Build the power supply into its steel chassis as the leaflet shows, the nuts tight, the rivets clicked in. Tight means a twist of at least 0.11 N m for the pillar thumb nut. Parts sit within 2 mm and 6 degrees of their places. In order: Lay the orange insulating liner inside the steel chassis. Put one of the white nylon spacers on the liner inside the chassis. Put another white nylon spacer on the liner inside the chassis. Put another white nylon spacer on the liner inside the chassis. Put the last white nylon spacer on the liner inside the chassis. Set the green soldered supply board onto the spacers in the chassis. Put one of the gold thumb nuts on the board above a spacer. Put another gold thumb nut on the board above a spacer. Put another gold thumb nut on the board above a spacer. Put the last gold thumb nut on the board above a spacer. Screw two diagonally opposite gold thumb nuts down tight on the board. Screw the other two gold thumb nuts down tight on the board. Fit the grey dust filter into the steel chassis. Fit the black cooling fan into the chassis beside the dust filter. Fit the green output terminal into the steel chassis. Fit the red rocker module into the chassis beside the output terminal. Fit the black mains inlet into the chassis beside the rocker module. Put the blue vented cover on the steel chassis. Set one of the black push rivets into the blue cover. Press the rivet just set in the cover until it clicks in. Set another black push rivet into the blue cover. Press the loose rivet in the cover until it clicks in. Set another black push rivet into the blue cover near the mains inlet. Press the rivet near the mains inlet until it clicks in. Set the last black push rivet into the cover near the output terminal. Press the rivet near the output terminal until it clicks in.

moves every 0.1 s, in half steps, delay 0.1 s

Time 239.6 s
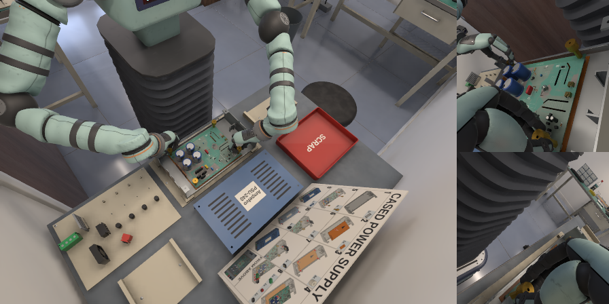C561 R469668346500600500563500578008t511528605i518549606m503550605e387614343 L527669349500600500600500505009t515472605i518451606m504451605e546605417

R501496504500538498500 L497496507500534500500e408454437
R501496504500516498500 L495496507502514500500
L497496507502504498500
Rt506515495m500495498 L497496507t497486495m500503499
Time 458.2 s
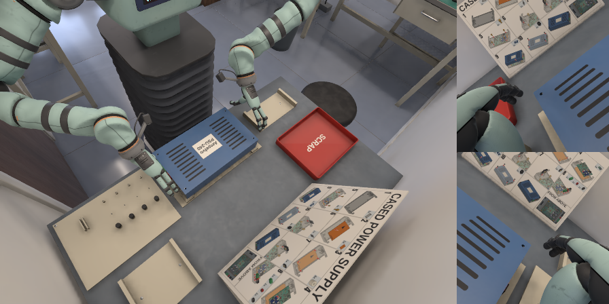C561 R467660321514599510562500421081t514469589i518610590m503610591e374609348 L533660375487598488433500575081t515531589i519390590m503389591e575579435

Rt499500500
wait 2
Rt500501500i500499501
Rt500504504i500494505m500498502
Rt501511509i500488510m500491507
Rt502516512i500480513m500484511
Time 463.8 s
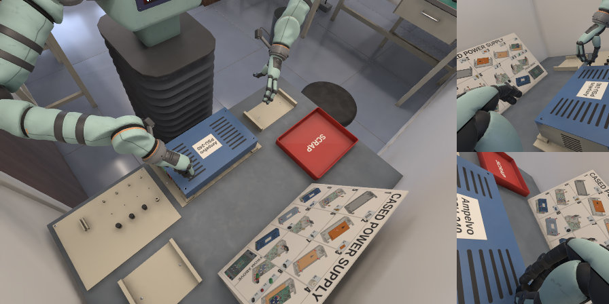C561 R488656324506600497597493477006t512529604i519548606m504547605e390603335 L541642390455586478486518597081t513531588i518390590m503389591e585569478

R583498557502488500500t502513496
R583496557502488498500i498490496
R583496557500488498500t503514496i498489496
R581496557500490500500
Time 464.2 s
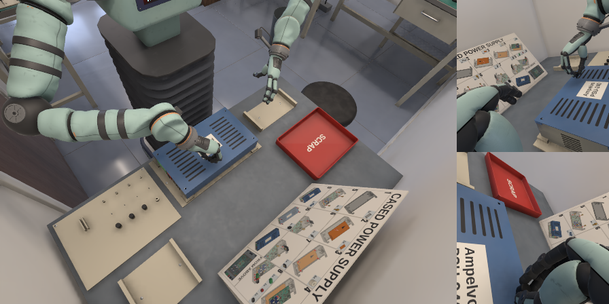C561 R507656336507600499599493486006t512529605i518548606m504547605e407611334 L541643390455586477486518597081t513531588i518390590m503389591e585569478

R581496555500490500500t503514495
R582496555500488498500
R583496557500488498500
R581496555500490500500
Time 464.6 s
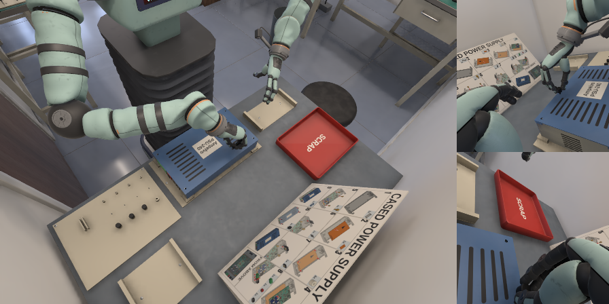C561 R526656348507600499600493494006t513529604i517548606m504547605e427615337 L541643390455586477486518597081t513531588i518390590m503389591e585569478

R574498552500490500500
R555508538500492498500
R529516521
R510510508
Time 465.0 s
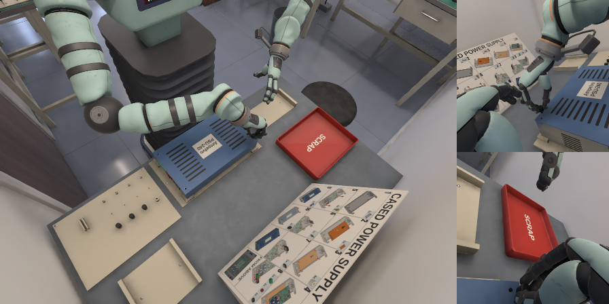C561 R538658356507600500600493500006t513529604i517548606m504547605e439616340 L541643391455586477486518597081t513531588i518390590m503389591e585569478

R498502502
R496498501
hold
hold
hold
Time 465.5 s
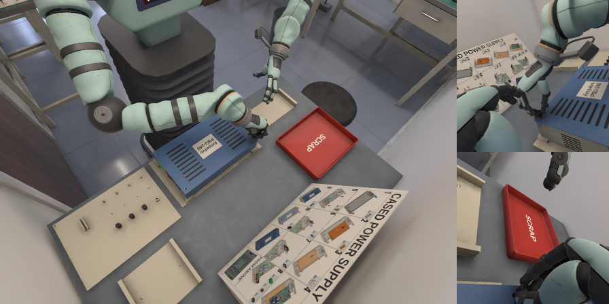C561 R539659357507600500600493500006t513529604i517548606m504547605e440617342 L541643391455586477486518597081t513531588i518390590m503389591e585569478

R496498499
hold
hold
hold
R496496501502500502500
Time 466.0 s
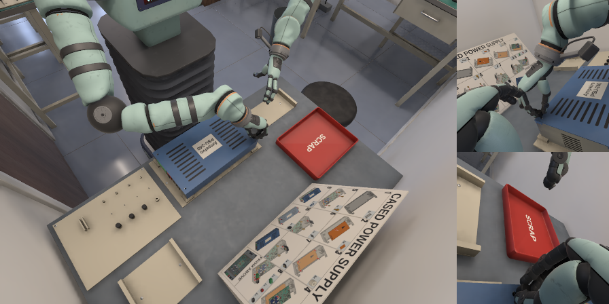C561 R538659356507600500600493500006t513529604i517548606m504547605e440617342 L541642391455586477486518597081t513531588i518390590m503389591e585569478

R496498503507500503500
R498502502
R498506500
R496504501
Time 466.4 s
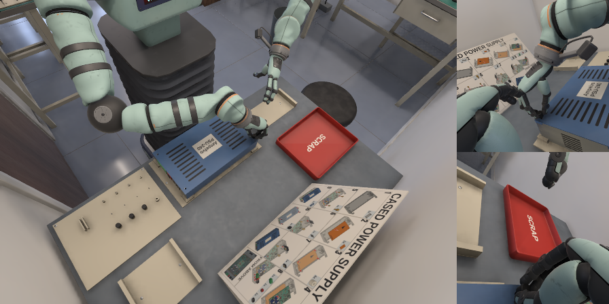C561 R538660357506600503600494499006t513529604i517548606m504547605e440616341 L541643391455586477486518597081t513531588i518390590m503389591e585569478

Ri500488495m500497499
hold
hold
R498500500t501507498i499494498m500498499
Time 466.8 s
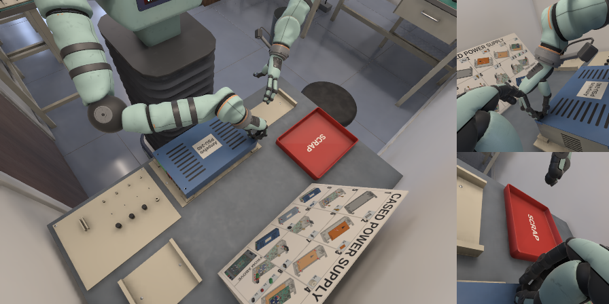C561 R538661357506600503600494499006t513529604i519548606m504547605e440617342 L541643391455586477486518597081t513531588i518390590m503389591e585569478

Rt501500500i499501500m500499500
R496498501500498500500t500499500i499502500m500501500
R496498501t500498500i499502500m500502500
R498498500500498500500t500498500i499502500m500503500
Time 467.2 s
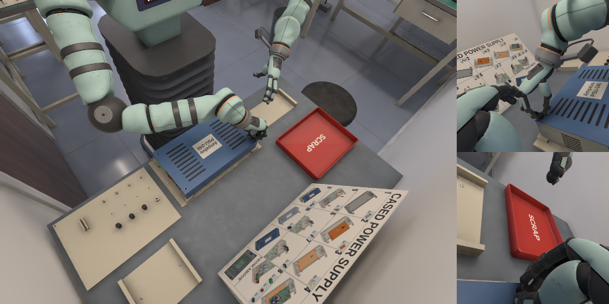C561 R538661357506600502600494500009t513527605i518550606m504548605e440617342 L541643391455586477486518597081t513531588i518390590m503389591e585569478

Rt500497500i500502500m500503500
Rt500494500i500508500m500508500
R496494501t500495500i500506500
R496484501500502498500t500497500
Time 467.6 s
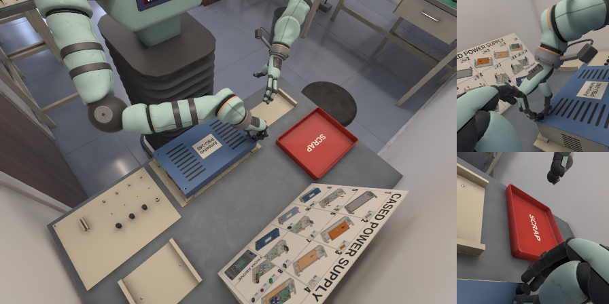C561 R538661357506600503600494501021t513522605i518556606m504555605e440617342 L541643391455586477486518597081t513531588i518390590m503389591e585569478

R502474502500502500500i500501499
R518482500497502507500
R535496499494500511500
R527504501496500509500
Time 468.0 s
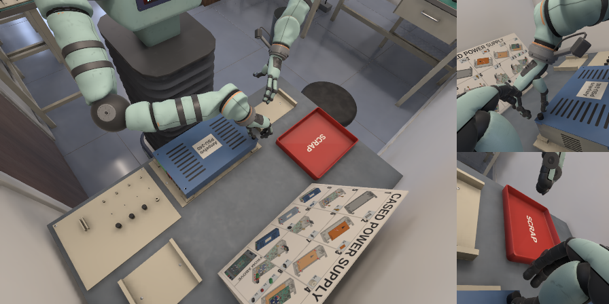C561 R541658357503600501600497500023t513521605i518557605m504557605e443615341 L541642391455586477486518597081t513531588i518390590m503389591e585569478

R508508500
R496510501
R494516499
R494518499
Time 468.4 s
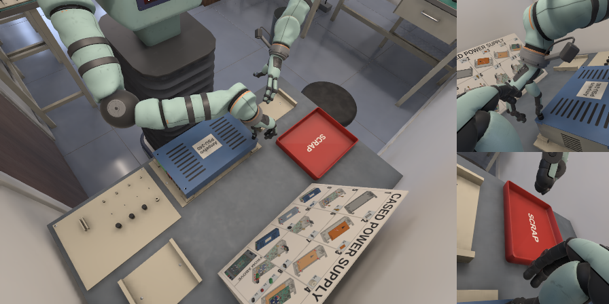C561 R544659357500600500600500500023t512522604i518557605m504557605e448613343 L541642391455586477486518597081t513531588i518390590m503389591e585569478

R495520497
hold
Rt501498501
R496518499
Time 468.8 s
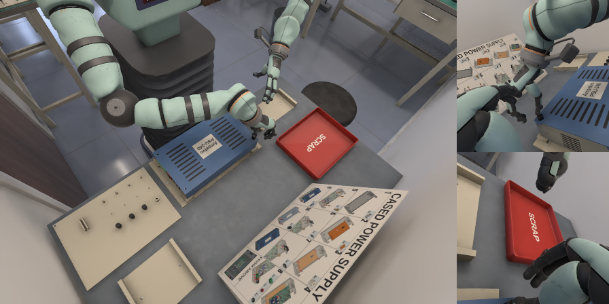C561 R543659357499600500600501500022t512522604i518557605m504557605e449613343 L541642391455586477486518597081t513531588i518390590m503389591e585569477

hold
R496516499t501499501i500499500m500499500
R498502498t501502500
R493486495t501507498i500496499m500497499
R470474482501502496500t500499500i500500501m499500500
R442470467501506496500m500501500
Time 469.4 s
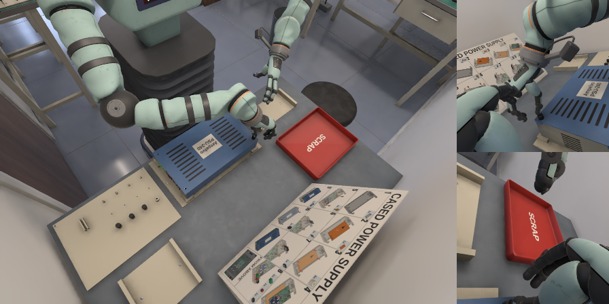C561 R543659356499600500600501500019t513524604i518556605m504556605e448613342 L541643390455586477486518597081t513531588i518390590m503389591e585569478

R422480457500508498500i500502501
R410490449500510498500
R409496445500510498500
R411498444500510498500
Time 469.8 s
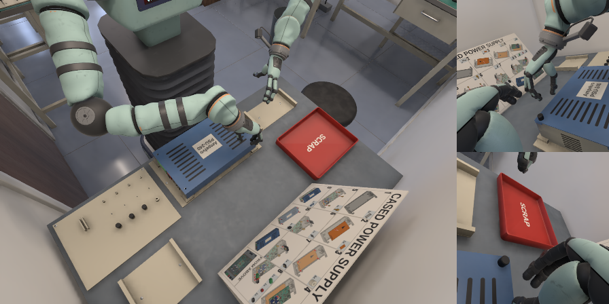C561 R525655345502600500600498493022t513522604i518557606m504557605e426612335 L541642391455586477486518597081t513531588i518390590m503389591e585569478

R411500444500510498500
R411500444500510498500
R411498444500510500500
R412498446500508500500
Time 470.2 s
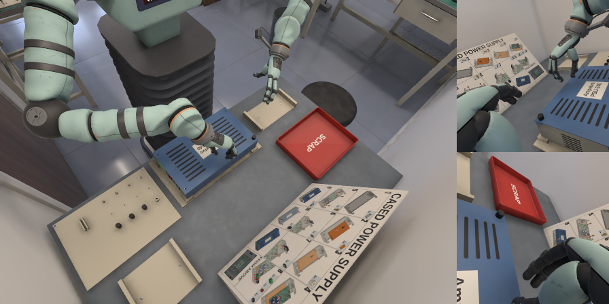C561 R506655333503600499599497485022t513522604i518557606m504557605e405608333 L541642390455586477486518597081t513531588i518390590m503389591e585569478

R412498446500508498500
R412498446500510498500
R412498446500510500500
R412498446500510498500
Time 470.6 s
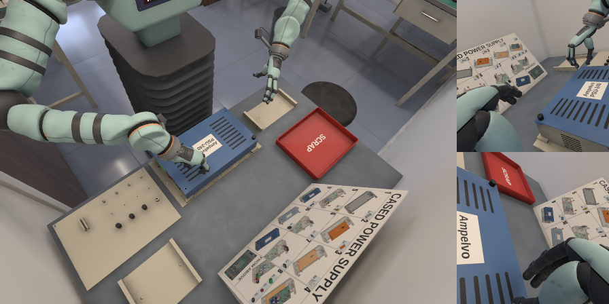C561 R486655321505600499598495478022t513522604i518557606m504557605e387600334 L541642390455586477486518597081t513531588i518390590m503389591e585569478

R412498446500510498500
R414498446500510500500
R413498444500510500500
R416502448500510498500
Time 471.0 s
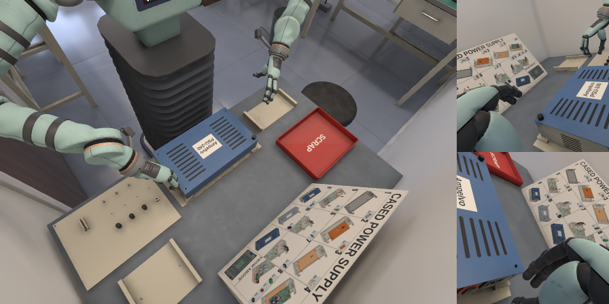C561 R469655310506600498596494472022t513522604i518557606m504557605e377591337 L541642390455586477486518597081t513531588i518390590m503389591e585569478

R432518459500508498500
R452536473
R475546487498502500500
R493546497
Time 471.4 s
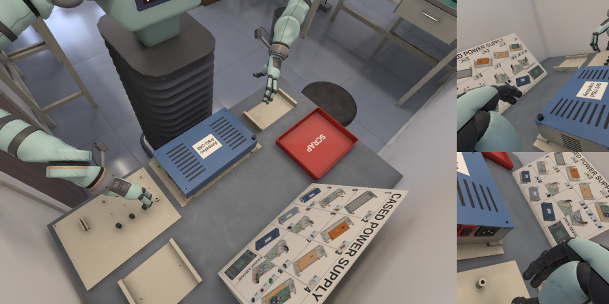C561 R454661301507600498594493467022t513522604i518557606m504557605e371588340 L541642390455586477486518597081t513531588i518390590m503389591e585569478

R498528502
hold
hold
hold
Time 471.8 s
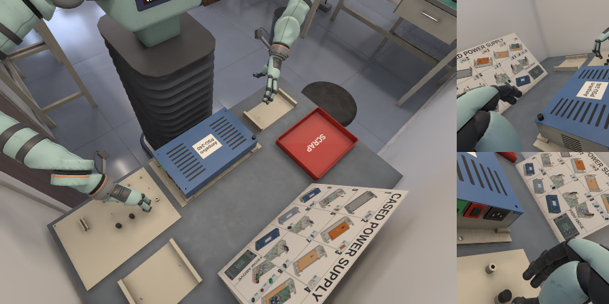C561 R453666300507600498594493467022t513522604i518557606m504557605e372591340 L541642390455586478486518597081t513531588i518390590m503389591e585569478

hold
hold
R502496502
hold
hold
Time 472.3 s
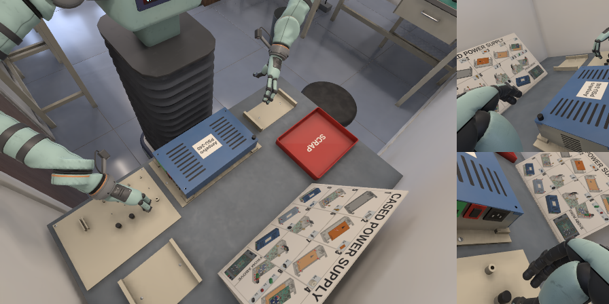C561 R454666300507600497594493467022t513522604i518557606m504557605e372591340 L541642390455586477486518597081t513531588i518390590m503389591e585569478

hold
R501518504
R503536504500502500500
R501536504
R498530502
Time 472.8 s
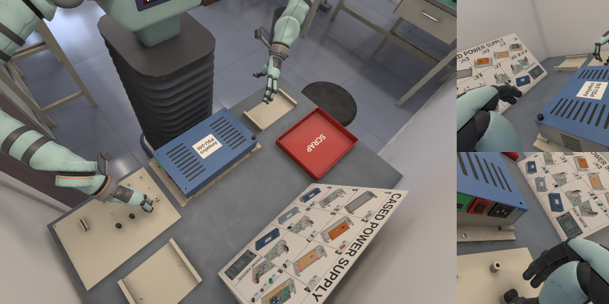C561 R454670301507600498594493466022t513522604i518557606m504557605e373594341 L541642390455586477486518597081t513531588i518390590m503389591e585569478

R498516502
R500502502
R500498502
hold
